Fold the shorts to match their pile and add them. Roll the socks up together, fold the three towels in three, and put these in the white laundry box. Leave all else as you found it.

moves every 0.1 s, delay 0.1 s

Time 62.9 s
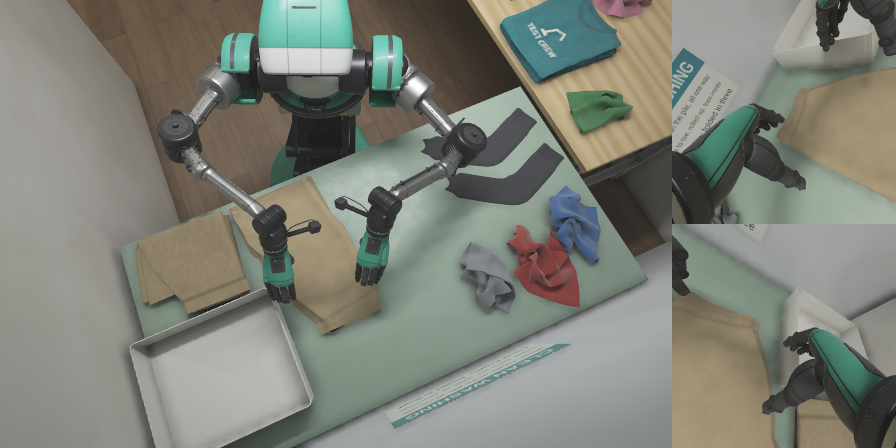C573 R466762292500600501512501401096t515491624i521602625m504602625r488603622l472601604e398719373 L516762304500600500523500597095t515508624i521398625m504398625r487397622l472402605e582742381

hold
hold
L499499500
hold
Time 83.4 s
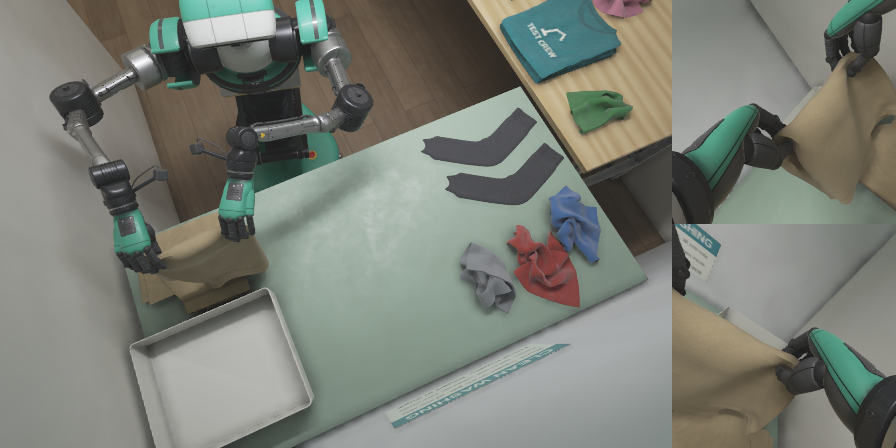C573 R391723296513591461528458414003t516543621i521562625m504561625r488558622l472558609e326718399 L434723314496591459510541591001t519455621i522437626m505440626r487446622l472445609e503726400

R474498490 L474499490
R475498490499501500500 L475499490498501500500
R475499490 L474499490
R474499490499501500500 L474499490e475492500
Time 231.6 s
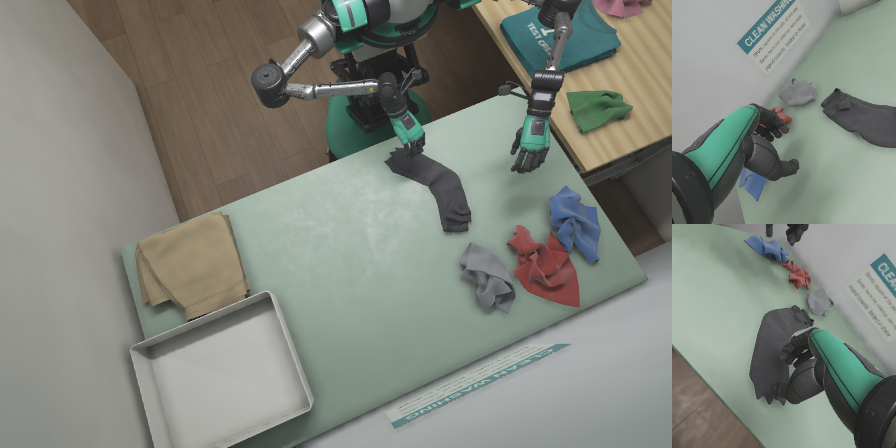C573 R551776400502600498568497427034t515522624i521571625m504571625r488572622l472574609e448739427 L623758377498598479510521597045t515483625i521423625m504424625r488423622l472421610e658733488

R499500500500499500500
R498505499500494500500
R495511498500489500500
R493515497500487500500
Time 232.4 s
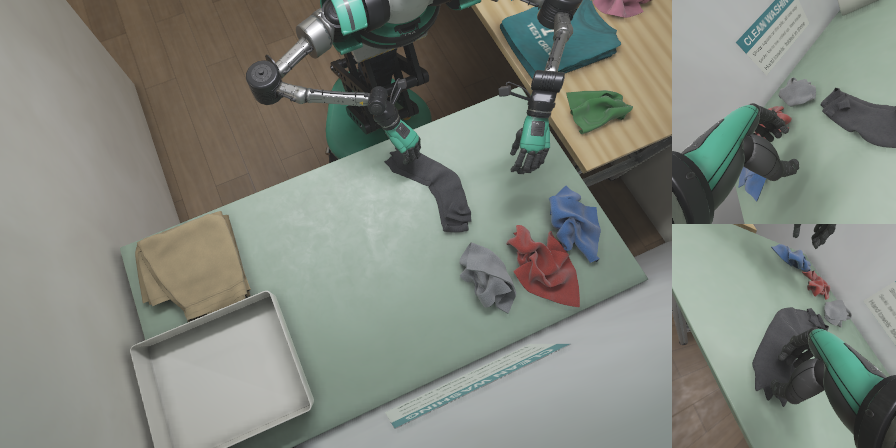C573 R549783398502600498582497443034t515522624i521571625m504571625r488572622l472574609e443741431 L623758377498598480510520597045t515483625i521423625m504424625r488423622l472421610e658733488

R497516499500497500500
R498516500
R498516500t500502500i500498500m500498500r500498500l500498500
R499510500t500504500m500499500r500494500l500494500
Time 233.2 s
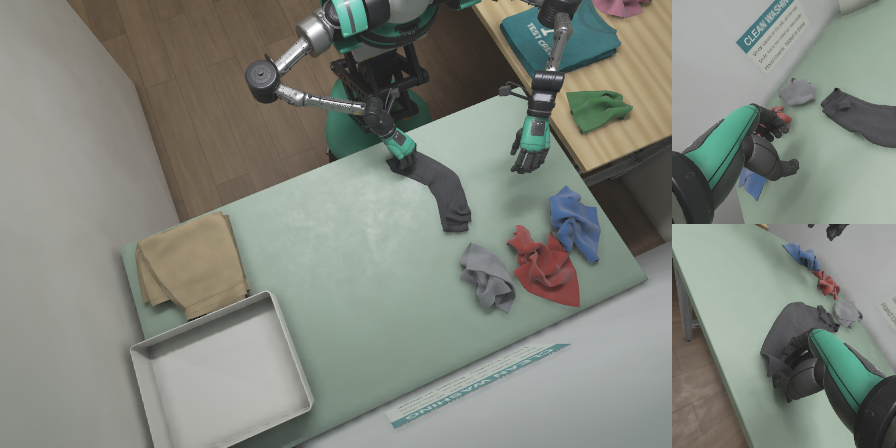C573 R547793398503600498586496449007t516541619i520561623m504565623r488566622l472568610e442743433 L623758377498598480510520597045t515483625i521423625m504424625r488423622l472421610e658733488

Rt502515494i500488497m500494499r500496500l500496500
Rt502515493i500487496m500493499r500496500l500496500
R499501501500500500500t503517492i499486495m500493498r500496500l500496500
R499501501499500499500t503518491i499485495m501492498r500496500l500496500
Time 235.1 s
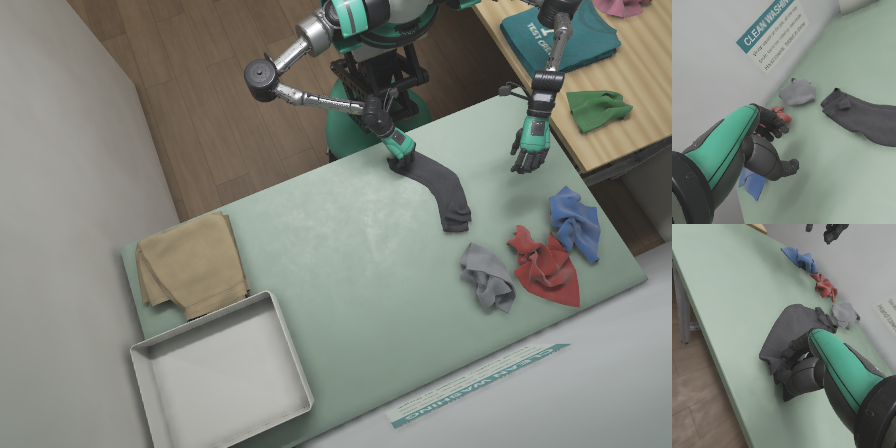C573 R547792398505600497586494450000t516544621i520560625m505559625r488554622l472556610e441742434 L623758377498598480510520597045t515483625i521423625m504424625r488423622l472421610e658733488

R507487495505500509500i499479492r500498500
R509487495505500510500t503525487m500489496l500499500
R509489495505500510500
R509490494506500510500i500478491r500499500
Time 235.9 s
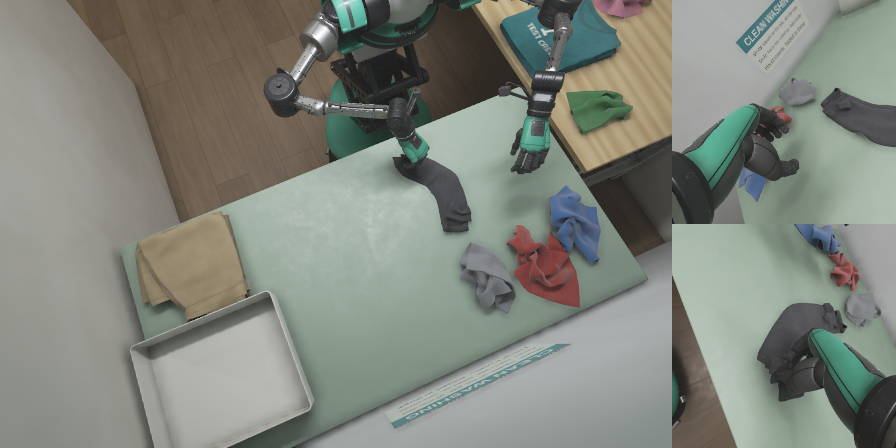C573 R553785394481598512584522451000t516544621i516560626m504556625r488551622l473553610e458741419 L623758377498598480510520597045t515483625i521423625m504424625r488423622l472421610e658733488

R511499493506500511500t504526486l500499500
R512503492506500511500
R513507491506500512500
R514510491507500512500
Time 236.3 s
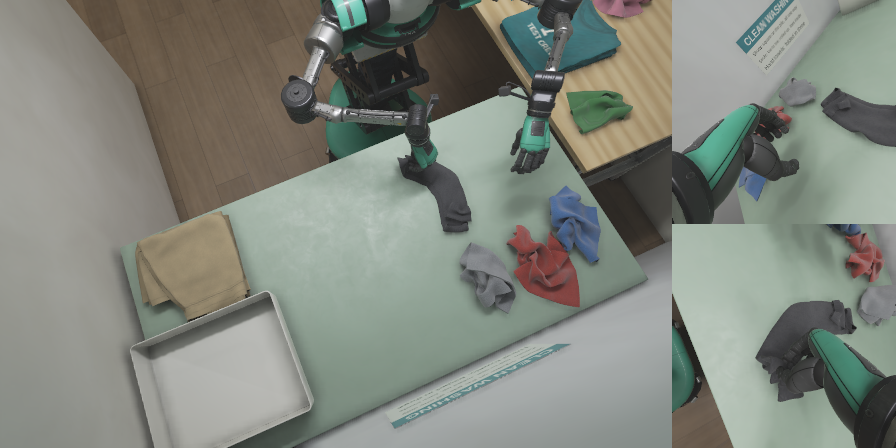C573 R557784392467592520580539454000t516545622i516560626m504556625r488551622l473553610e471740413 L623758377498598480510520597045t515483625i521423625m504424625r488423622l472421610e658733488

R511509493505500509500
R506505497502500505500r500499500
hold
hold
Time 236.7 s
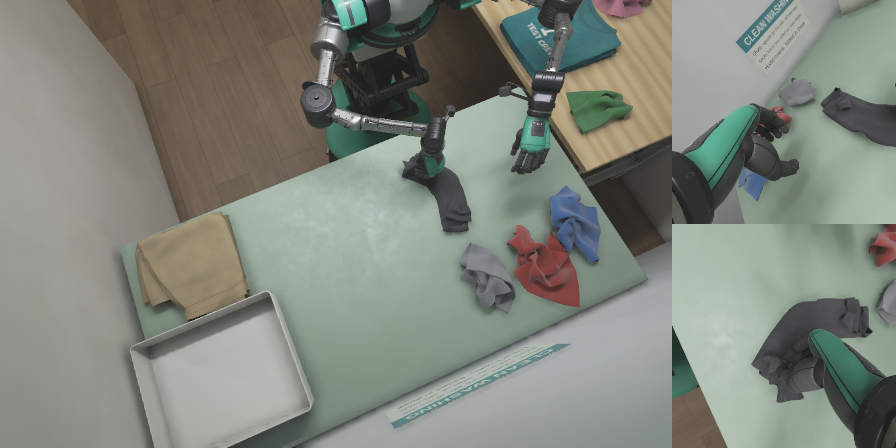C573 R561787390455585527574552457000t516545622i516560626m504556625r488551622l473552610e483740410 L623758377498598480510520597045t515483625i521423625m504424625r488423622l472421610e658733488

R499500500
hold
R501500500
R506496497498500497500
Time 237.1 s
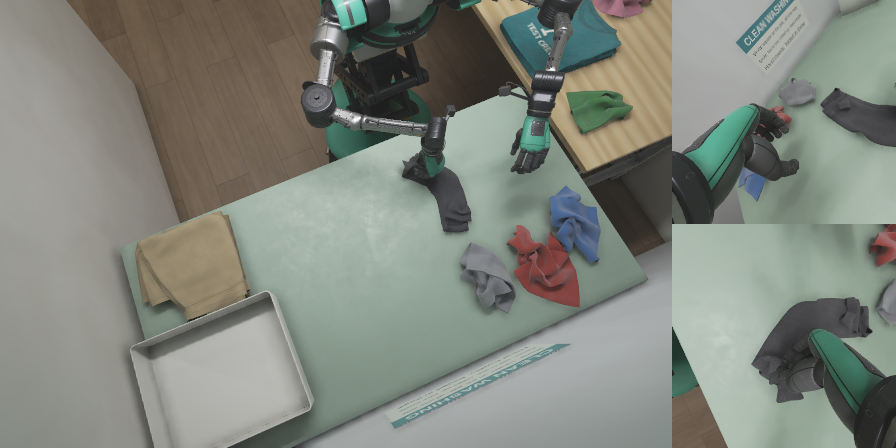C573 R561787390455585526573552457000t516545622i516560626m504556625r488550622l473552610e483740410 L623758377498598480510520597045t515483625i521423625m504424625r488423622l472421610e658733488

R511494494497500495500
R512496493497500494500
R510502494497500494500
R507505496496500494500
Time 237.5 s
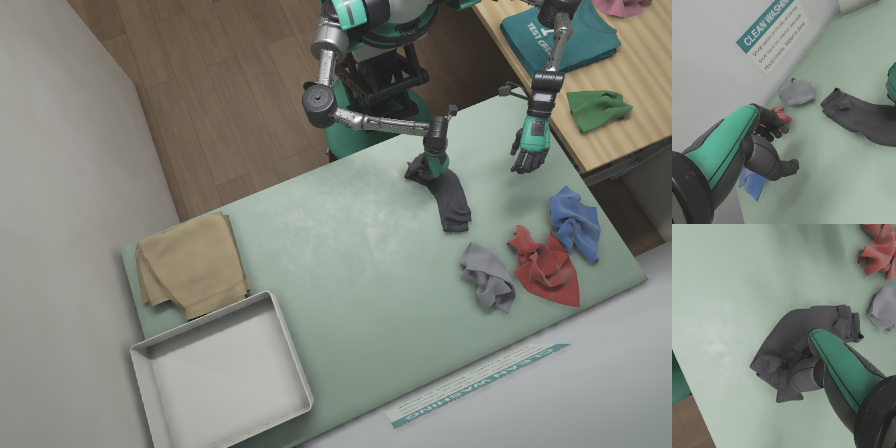C573 R564786388459588524576548456000t516545622i516560626m504556625r488550622l473552610e484740410 L623758377498598480510520597045t515483625i521423625m504424625r488423622l472421610e658733488

R504504498496500494500t503525487i504479492
R502502499496500494500t502516492i504483494m501495497r500504500l499504500
R501501500497500494500t499498500i502495498m500503499r500508500l499508500
R500501501496500494500t497486503i499503499m500508501r500513500l499512500
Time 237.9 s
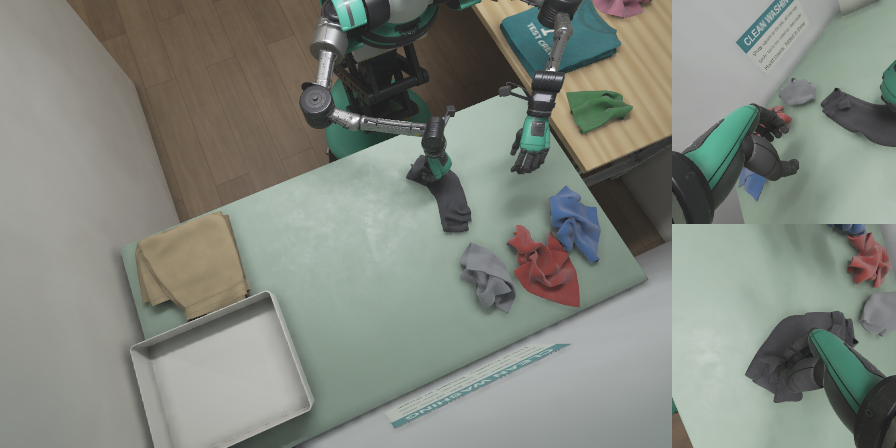C573 R567788386467592519580538453000t519545622i522560626m504555625r488551622l473553610e481741411 L623758377498598480510520597045t515483625i521423625m504424625r488423622l472421610e658733488

R499500501496500494500t496484503i500505499m500509501r500511500l500509500
R499500501497500494500t498485502i501506500l501507500e486499503
R499499501497500494500t499495500i500502500m500501500r500501500l501502500
R500500500497500494500t500495500i500505500m500504500r500505500l500506500
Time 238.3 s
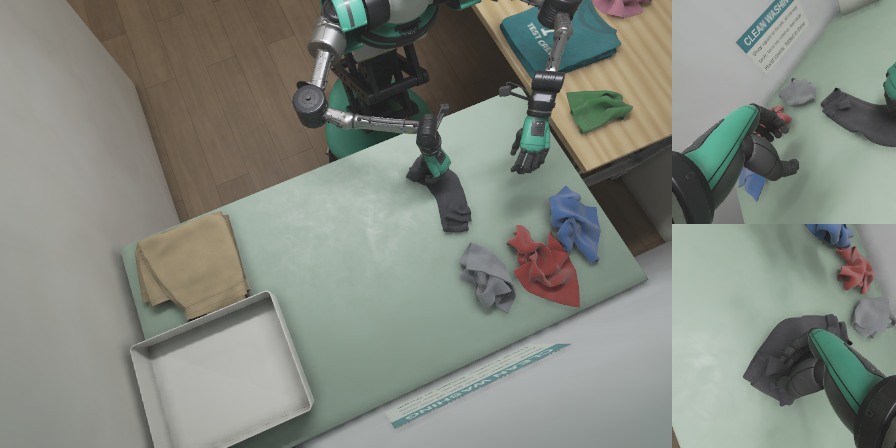C573 R567788386475596514583529452019t515530625i521564625m504564625r488564621l472565610e476742412 L623758377498598480510520597045t515483625i521423625m504424625r488423622l472421610e658733488

R500499500497500495500t500492500i500509500m500509500r500510500l500510500
R500500500498500496500t500490500i500510500m500510500r500511500l500510500
R500499501498500496500m500507500l500507500
R500500500498500496500
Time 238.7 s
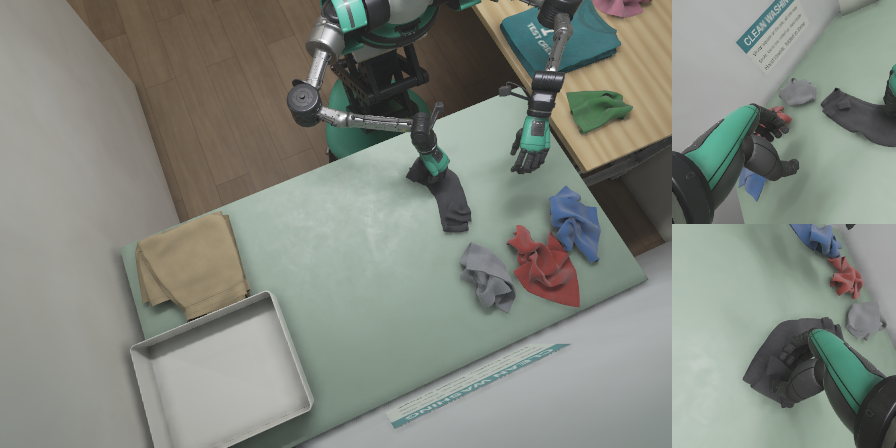C573 R567788386482598510585521451036t515521624i521572625m504572625r488573622l472575610e472743413 L623758377498598480510520597045t515483625i521423625m504424625r488423622l472421610e658733488

R500500500498500496500
R501499500498500496500
R501499499497500496500
R506500497498500497500
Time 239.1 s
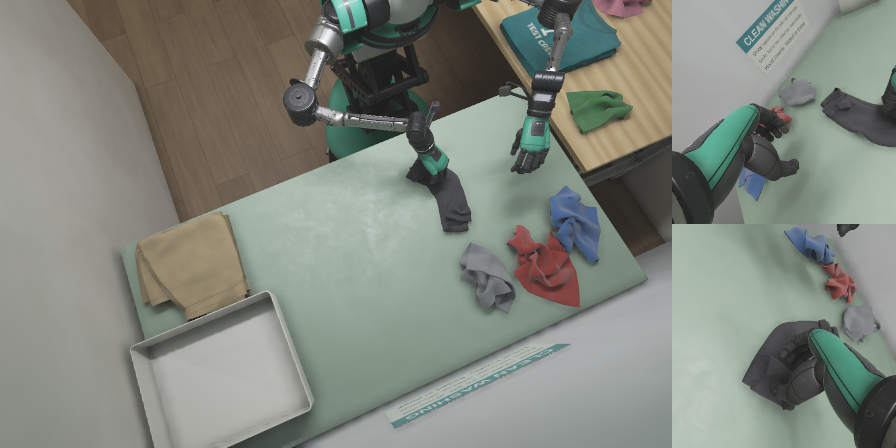C573 R568788386487599508585515450042t515518624i521575625m504575625r488576622l472578610e470743414 L623758377498598480510520597045t515483625i521423625m504424625r488423622l472421610e658733488

R511500494498500497500
R517499490498500497500
R519499488498500497500
R518499490499500497500
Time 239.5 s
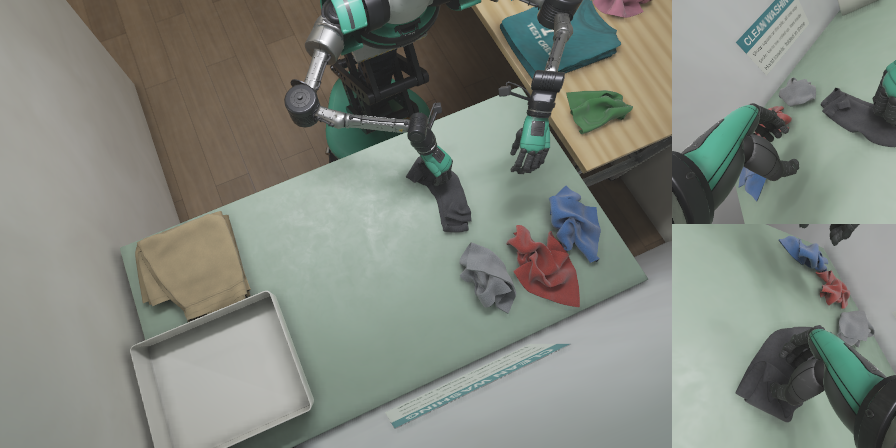C573 R572788383492600504586509450042t515518624i521575625m504575625r488576622l472578610e472744413 L623758377498598480510520597045t515483625i521423625m504424625r488423622l472421610e658733488

R514497492498500497500
R507492496498500497500
R502485499498500497500
R499480500498501497500
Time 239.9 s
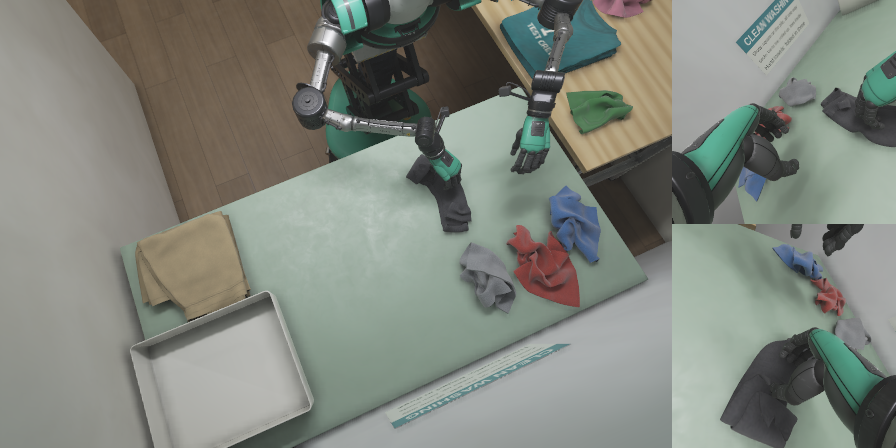C573 R578788380496600503586505450042t515518624i521575625m504575625r488576622l472578610e476745412 L623758377498598480510520597045t515483625i521423625m504424625r488423622l472421610e658733488

R499478501498500497500
R497481503498500497500
R493484505498500496500e486493504
R487488508497500496500
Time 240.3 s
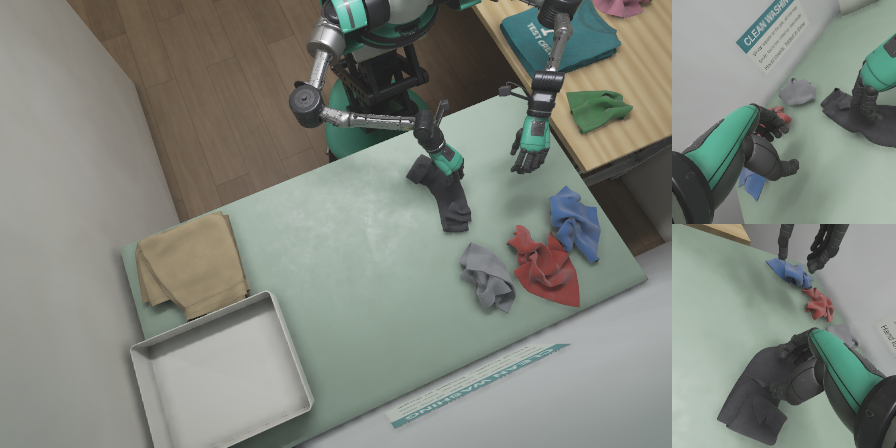C573 R578779380501600500586499449042t515518624i521575625m504575625r488576622l472578610e474743413 L623758377498598480510520597045t515483625i521423625m504424625r488423622l472421610e658733488

R482489511497500496500
R478491514498500496500
R477493514499500496500
R484496510
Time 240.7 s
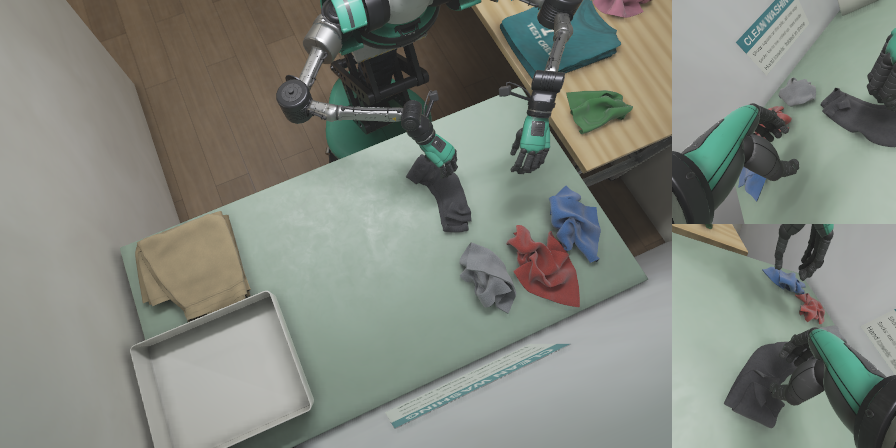C573 R571774384507600496586492449042t515518624i521575625m504575625r488576622l472578610e464741416 L623758377497598480510520597045t515483625i521423625m504424625r488423622l472421610e658733488

hold
R500500501500500500500
L500500500
hold
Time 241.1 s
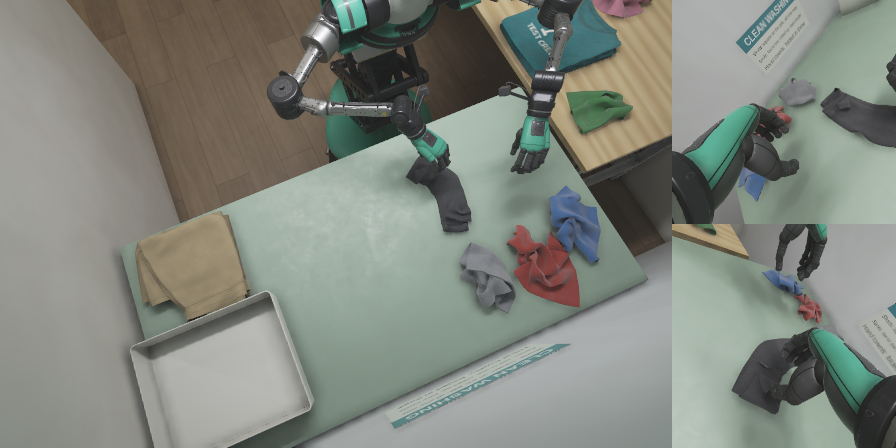C573 R567773386509599495586490449042t515518624i521575625m504575625r488576622l472578610e459741419 L623758377498598480510520597045t515483625i521423625m504424625r488423622l472421610e658733488

R498500501t500504500i500498500m500497500r500497500l500499499
R493506505499500499500t500506500i500496500m500495500r500495500l500497499
R487513510499500498500i500496500m500495500r500495500l500496500
R485518512499500498500t500504500i500496500m500496500r500496500l500495500
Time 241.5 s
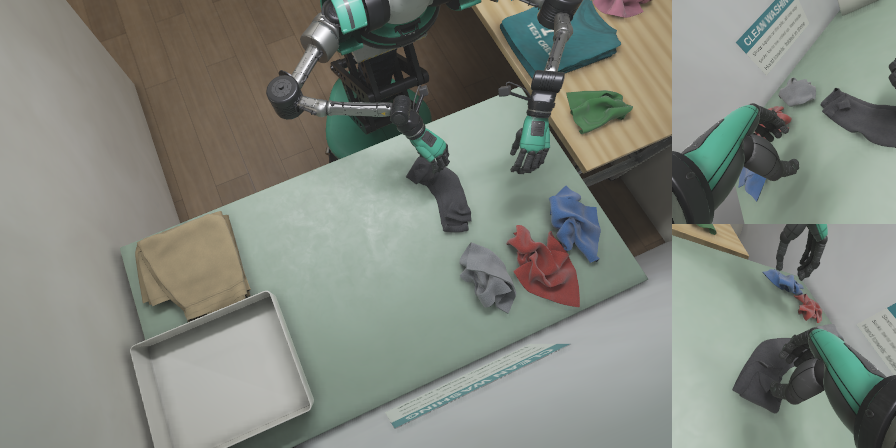C573 R566774387509599494586489449037t515521624i521573625m504573626r488573622l472576609e458742419 L623758377498598480510520597045t515483625i521423625m504424625r488423622l472421610e658733488

R487518511499500498500t501503500i500499500m500499500
R491518508499500498500t501513497i500494499m500496499
R494518505499499498500t500502500i500499500m500499500r500499500
R497518503t501509498i500494499m500496499
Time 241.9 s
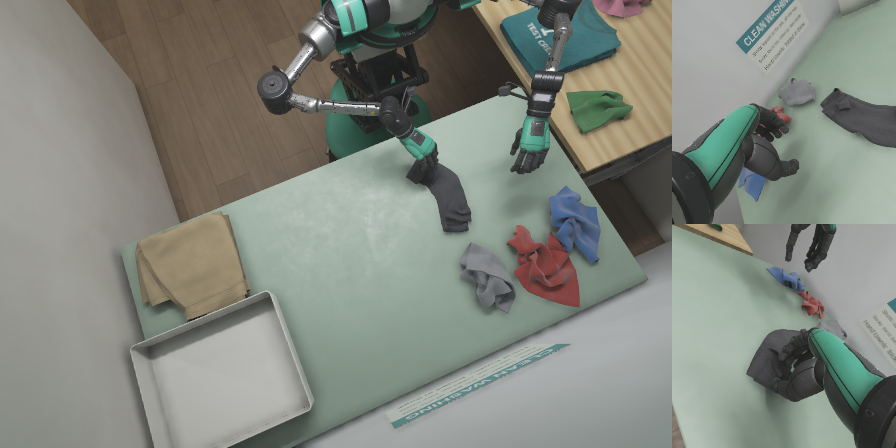C573 R561782391512599493585486449026t515528624i521569625m504569625r488569622l472571609e451744425 L623758377498598480510520597045t515483625i521423625m504424625r488423622l472421610e658733488

R499518501500500499500t499494501i500501500m500501500
R501518499
R502517499t499495502i500501501m500500501r500498500l500497500
R502510499t500503500i500499500m500499500r500494500l500493500
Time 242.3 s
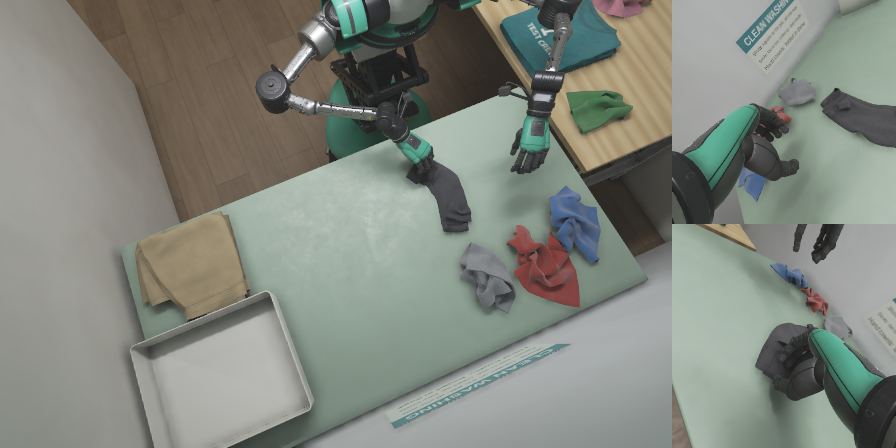C573 R560788391514599492585484450022t515530623i521566625m504567625r488569621l472571609e449746426 L623758377498598480510520597045t515483625i521423625m504424625r488423622l472421610e658733488

Rt500501500i500500501r500498500l500498500
R500502500500500500500t500502499i500499500r500497500l500497500
Rt501512497i500494499m500498500r500497500l500497500
R499503501500500500500t503524492i500488496m500495499
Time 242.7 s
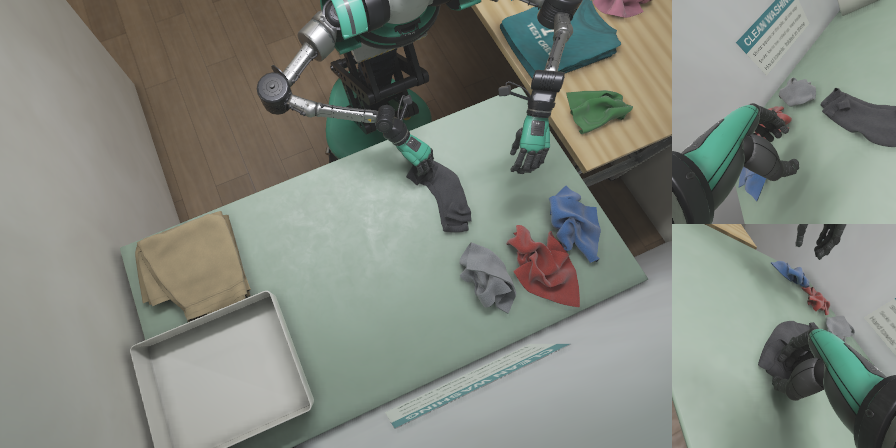C573 R561791391514599492585483450023t515529624i521567625m504566624r488565622l472567609e450747426 L623758377498598480510520597045t515483625i521423625m504424625r488423622l472421610e658733488

Rt504531487i499484495m500492498
R499502501500500499500i499487495m500492498r500498500l500498500
Ri499488496r500497500
R499502500t503516492i500486495m501494498r500497500l500498500
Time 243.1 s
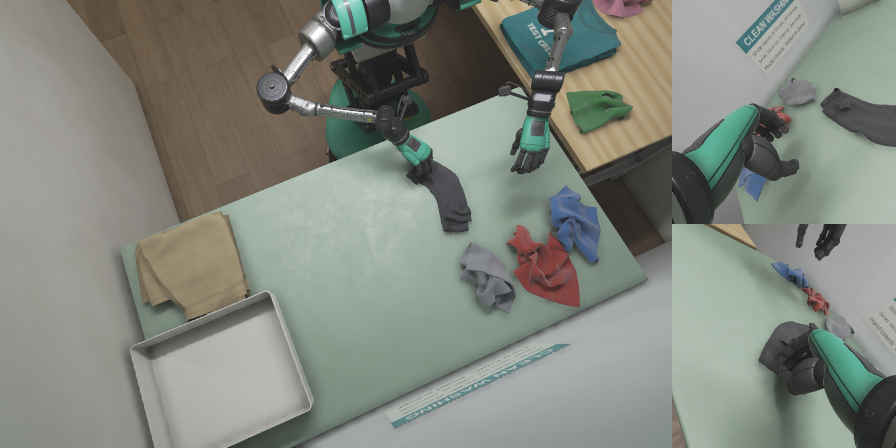C573 R561792391515598491585482450000t516547619i521560624m504561623r488562622l472563609e449747426 L623758377498598480510520597045t515483625i521423625m504424625r488423622l472421610e658733488

Rt503517492i500485495m501494499r500497500l501498500
Rm500494499l501498500
Rt503518491i499484494m500493498r500497500l500497500
Rt503519490i498483494m500492498r500497500l500497500
R499502500
R499501500r500498500
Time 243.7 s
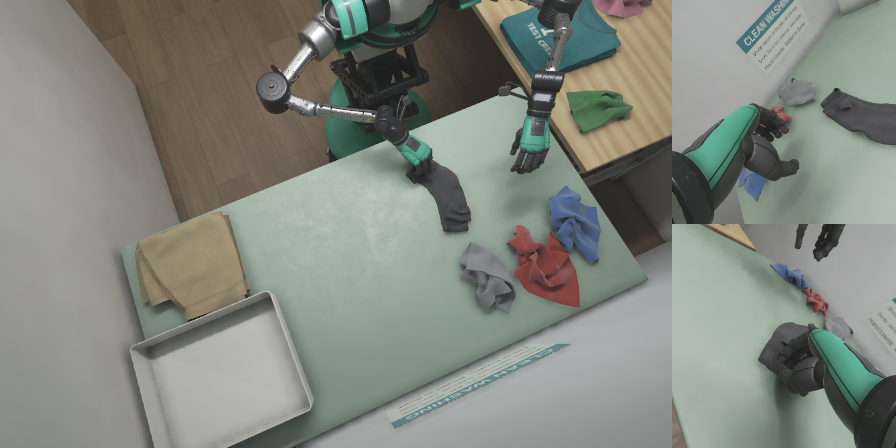C573 R561792391516598491585482450000t516548620i521560625m504558624r487557622l472558609e449747426 L623758377498598480510520597045t515483625i521423625m504424625r488423622l472421610e658733488

Rt503520489i499482493m501493497r500498500l500499500
R501498499502501504500m501493497l500499500
R503492497505501509500i500481493l500499500
R506488496507500512500e524490482
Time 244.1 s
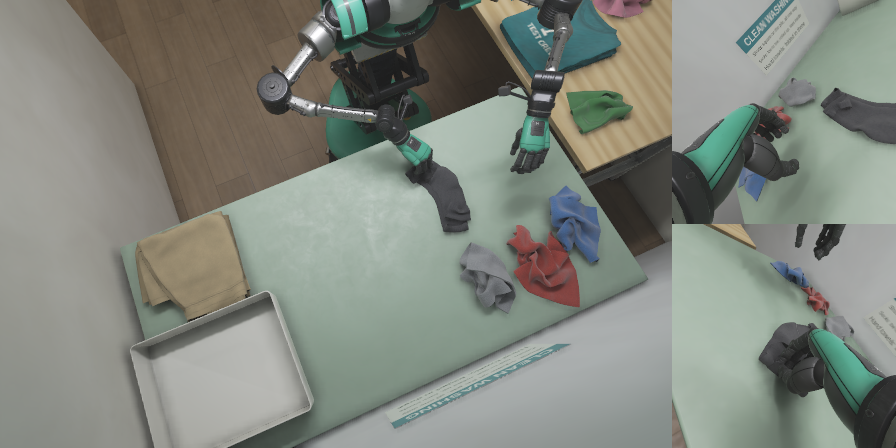C573 R561791391513599493585485449000t515547620i520560625m504557624r487556622l472557609e450747426 L623758377498598480510520597045t515483625i521423625m504424625r488423622l472421610e658733488

R507486495508500514500t504521489m500493497r500499500l500499500e527489481
R508487495508500513500m500492497r500499500
R508489496507500512500l500499500
R509492495506500511500t503522488i499480492r500499500l500499500
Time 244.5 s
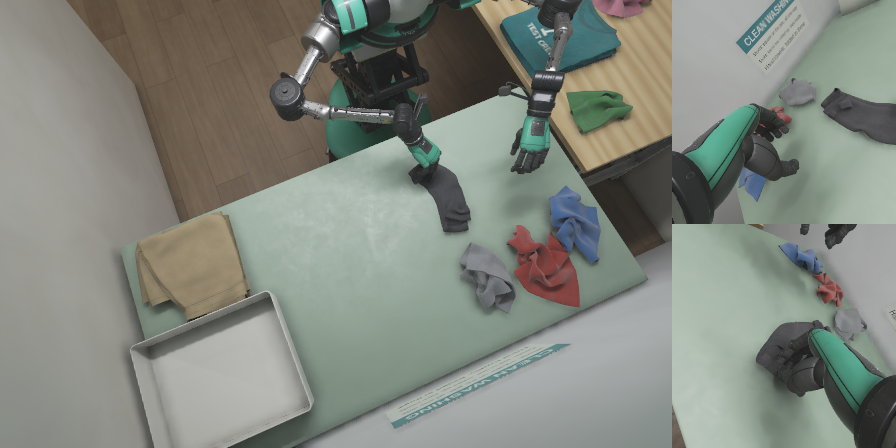C573 R563786389496600502586504449000t516547620i521560625m504556624r487555622l472556609e460744418 L623758377498598480510520597045t515483625i521423625m504424625r488423622l472421610e658733488

R510493494505500510500r500499500
R511494493506500510500
R511495493506500510500r500499500
R511498493505500510500
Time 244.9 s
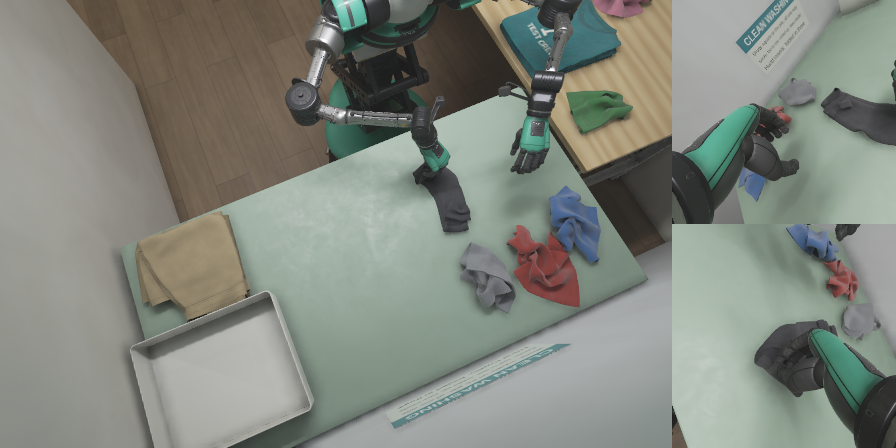C573 R567783387482598511584522450000t516548620i523560626m504556624r487553622l472555609e472741413 L623758377498598480510520597045t515483625i521423625m504424625r488423622l472421610e658733488

R510501493504500509500m500493497l500499500
R510503494505500508500
R511505494505500508500
R511508493504500508500m501493497
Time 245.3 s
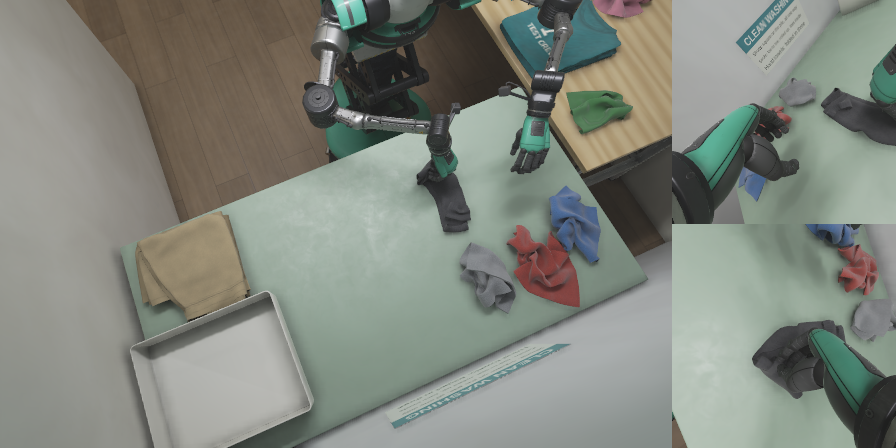C573 R571784385468593520580538453000t516548620i523560626m503555624r487553622l472554609e484740410 L623758377498598480510520597045t515483625i521423625m504424625r488423622l472421610e658733488

R511510493504500508500
R508509495503500506500
hold
R501501500
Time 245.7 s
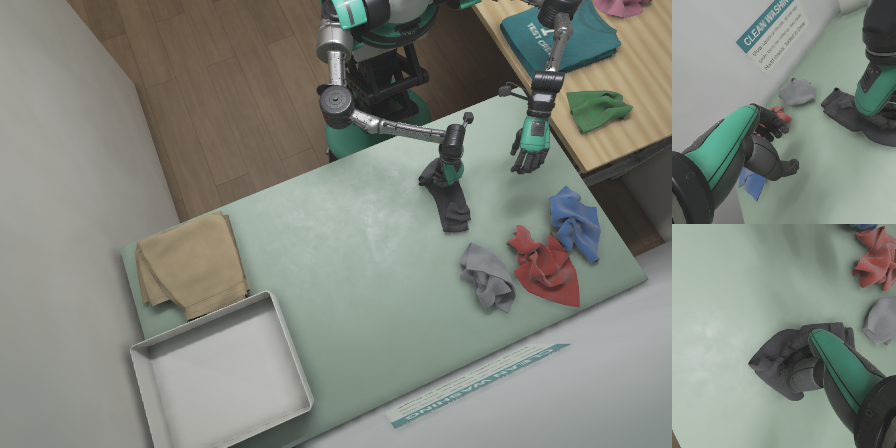C573 R575787383459588525575548455000t516548620i523560626m504555624r487553622l472554609e496740409 L623758377498598480510520597045t515483625i521423625m504424625r488423622l472421610e658733488

hold
hold
R500500500
R502500499499500499500
R505499496498500496500
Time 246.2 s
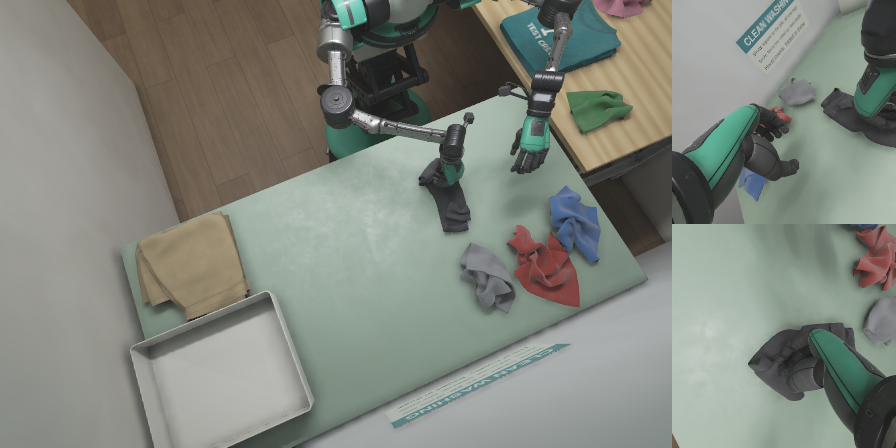C573 R575787383459588524575548455000t516548620i523560626m504555624r487553622l472554609e496740409 L623758377498598480510520597045t515483625i521423625m504424625r488423622l472421610e658733488

R508499496497500494500
R507499496497500494500
R504499498496500494500t502518491i497482493m501495498r500501500l500501500
R501499499496500494500t501504498i497491496m500500499r500505500l500506501
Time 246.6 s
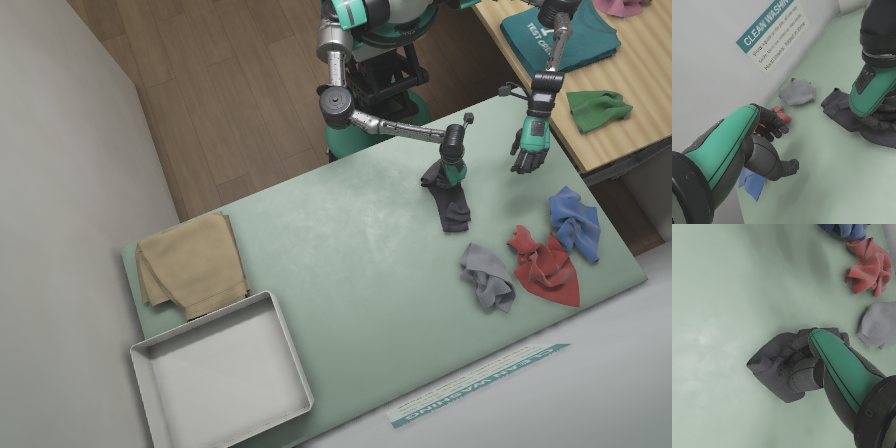C573 R577787381464591522578542454000t516548620i523560626m504555624r487553622l472554609e495741409 L623758377498598480510520597045t515483625i521423625m504424625r488423622l472421610e658733488

R500500500496500494500t499487503i497501499m500507501r500510500l500509500
R500500501497500494500t499481504i498504500m500509501r500511500l500506500e487500500
R500500500497500494500t499480504i499505500m500509501r500507500l500507500
R499499500497500494500t499489502m500504501l500505500
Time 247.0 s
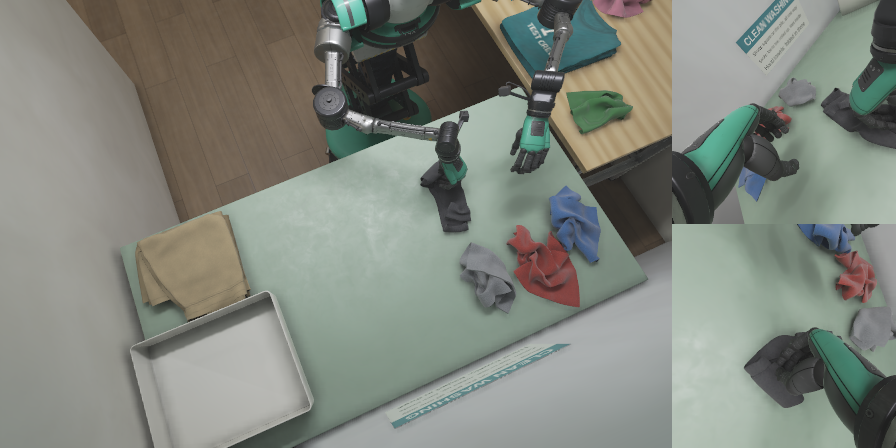C573 R578787381472595516581532452007t516538623i521560625m504561625r487562622l472562609e491741410 L623758377498598480510520597045t515483625i521423625m504424625r488423622l472421610e658733488

R499499501497500494500t500495500i500504500m500503500r500503500l500506500
R499499501497500495500t500493500i500508500m500507500r500508500l500509500
R500499501497500496500t500490500i500511500m500511500r500510500l500512500
R500499500497500496500i500509500r500509500
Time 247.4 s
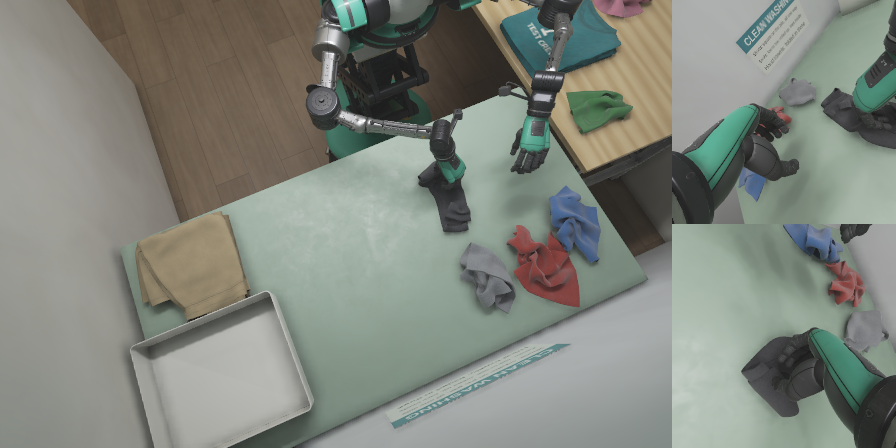C573 R578787381480597512584523451026t515526624i521567625m504567625r487568622l472570609e486742410 L623758377498598480510520597045t515483625i521423625m504424625r488423622l472421610e658733488

R500500500498500496500
R500499501498500496500
R500499500498500496500
R500499500498500496500
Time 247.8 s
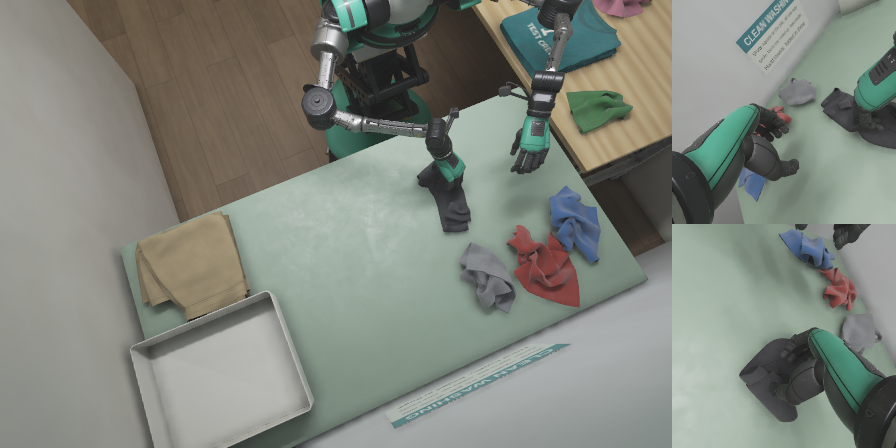C573 R579787380485598509585518450043t515518624i521576625m504576625r487576622l472579609e483743410 L623758377498598480510520597045t515483625i521423625m504424625r488423622l472421610e658733488

R503500498498500496500
R508499496498500497500
R514499492498500497500
R520499489498500497500
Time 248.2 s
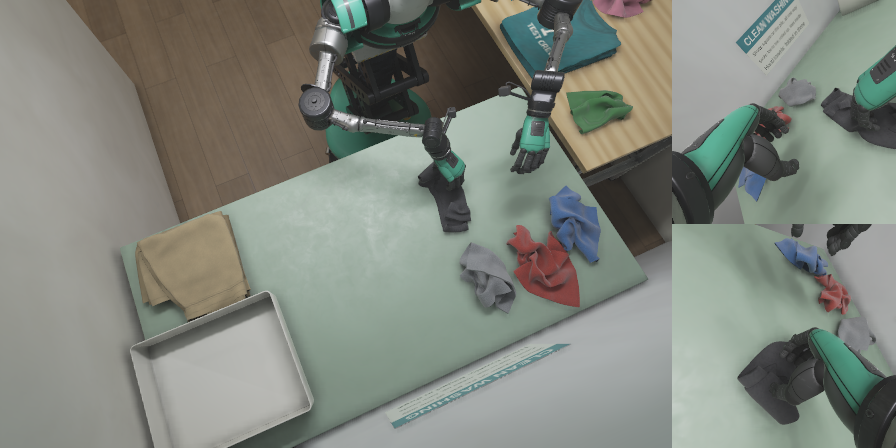C573 R580787379491599506586511449043t515518624i521576625m504576625r487577622l472579609e482744411 L623758377498598480510520597045t515483625i521423625m504424625r488423622l472421610e658733488

R520499488498500497500
R516498490498500497500
R510495494498500497500
R504489498498500497500
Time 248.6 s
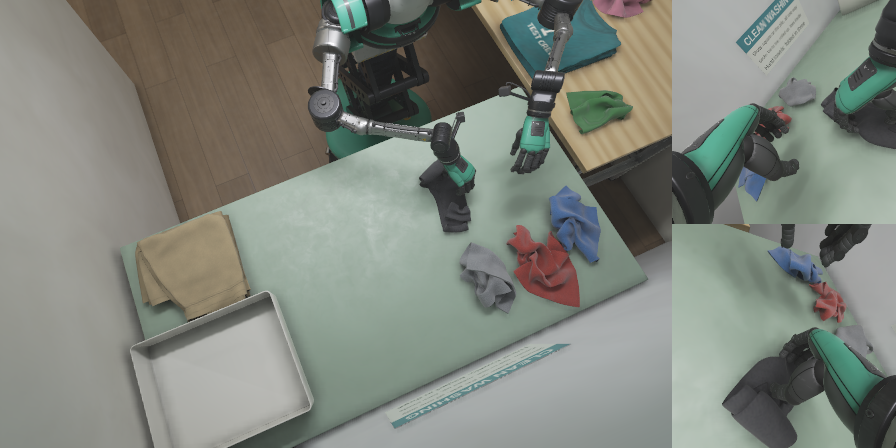C573 R588787375495600503586506449044t515518624i521576625m504576625r487577622l472579609e488745410 L623758377498598480510520597045t515483625i521423625m504424625r488423622l472421610e658733488

R499482501498500497500
R496478502498500497500e491491501
R494479504498500497500e488491501
R492483505498500496500
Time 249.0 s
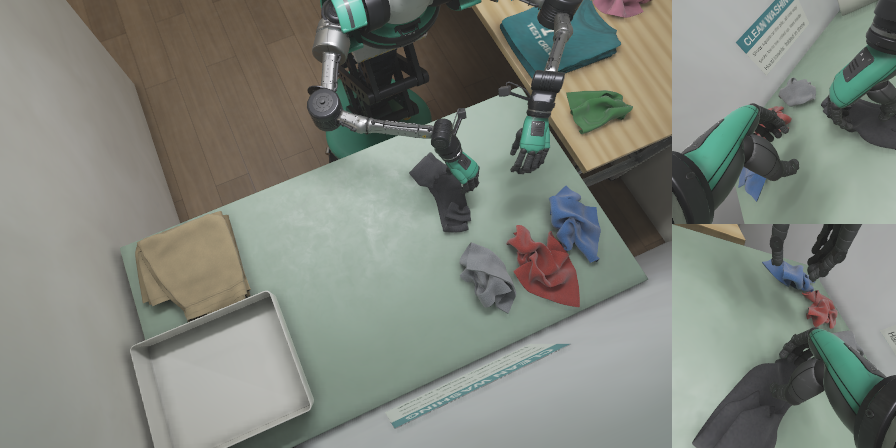C573 R589781374499600501586501449044t515518624i521576625m504576625r487577622l472579609e487743410 L623758377498598480510520597045t515483625i521423625m504424625r488423622l472421610e658733488

R488488507498500496500
R485488509498500496500
R482489512498500496500
R479491514498500496500
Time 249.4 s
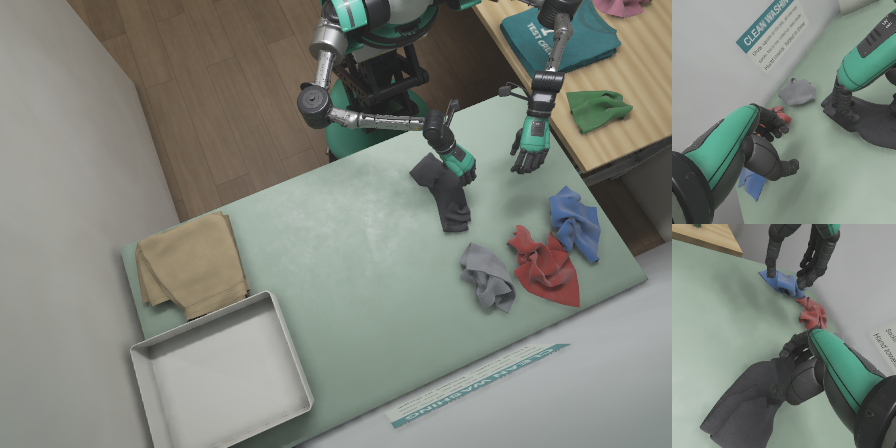C573 R584775377504600497586495449044t515518624i521576625m504576625r487577622l472579609e479741411 L623758377498598480510520597045t515483625i521423625m504424625r488423622l472421610e658733488

R482495512498500497500
R490498506
hold
R500500500
